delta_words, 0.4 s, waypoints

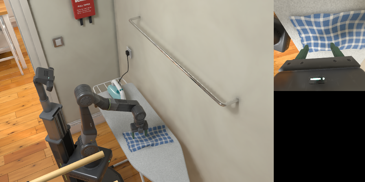R -17 1420 1127, 0 100 0, 97 0 25, 77. Camera 2372, -2 67 74, 100 3 0

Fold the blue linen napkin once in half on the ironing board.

R right 115 up 5 away 35 tipaway 0 close 14
